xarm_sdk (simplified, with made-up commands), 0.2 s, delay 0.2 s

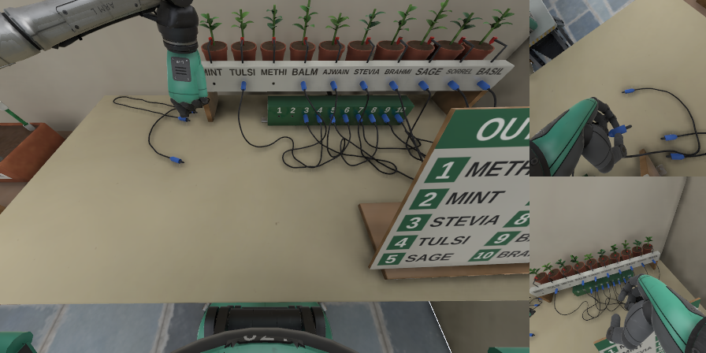R 365 -289 426, 21 61 -76, 83 -52 -20, 14, tips 17 26 106, 17 68 108, 6 43 74, -10 41 66, -22 39 60. L 590 191 134, 54 14 -83, 84 -3 54, 2, tips 17 -34 106, 18 -57 108, 6 -45 63, -10 -43 56, -22 -42 51. Base. Head 0 43. Camera 171 0 408, 57 0 -82, 0 -100 0
right.set_servo_cartesian([365.2, -289.2, 425.8, -165.5, -38.1, 48.8])
right.set_gripper_position(127)
right.move_thumb(16.8, 26.2, 106.0)
right.move_index(17.5, 67.7, 108.0)
right.move_middle(6.1, 43.3, 74.2)
right.move_ring(-9.5, 40.7, 65.9)
right.move_little(-21.5, 39.3, 59.9)
left.set_servo_cartesian([590.4, 190.6, 134.4, 146.9, -7.5, 93.2])
left.set_gripper_position(21)
left.move_thumb(17.2, -33.8, 106.3)
left.move_index(18.4, -57.4, 108.0)
left.move_middle(6.3, -44.8, 62.7)
left.move_ring(-10.1, -42.7, 55.6)
left.move_little(-21.9, -42.1, 50.7)
base.move(0.0, 0.0, 0.0)
head.move(0.1, 42.9)

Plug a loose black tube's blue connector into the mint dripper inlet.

right.set_servo_cartesian([365.2, -289.2, 425.7, -165.5, -38.1, 48.8])
right.move_thumb(16.8, 26.7, 105.3)
right.move_index(16.6, 67.6, 107.8)
right.move_middle(6.1, 43.4, 74.3)
right.move_ring(-9.6, 40.0, 65.4)
right.move_little(-21.4, 39.3, 60.0)
left.set_servo_cartesian([591.6, 178.3, 137.8, 145.5, -7.9, 75.2])
left.set_gripper_position(4)
left.move_thumb(18.3, -39.0, 104.0)
left.move_index(19.5, -51.2, 104.8)
left.move_middle(6.4, -44.8, 62.6)
left.move_ring(-10.2, -42.6, 55.7)
left.move_little(-21.5, -42.1, 50.6)
base.move(0.1, 0.2, 0.0)
